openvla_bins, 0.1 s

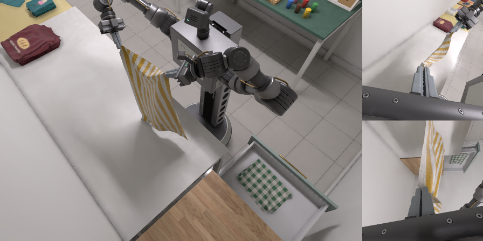R -295 -357 1152, 33 93 17, 79 -37 50, 2. L -48 -180 939, -75 2 66, 38 -80 46, 2. Base. Camera 2197, -3 -48 -88

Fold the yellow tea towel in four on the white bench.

130 122 126 131 125 128 2 131 129 131 121 132 136 0 128 128 128
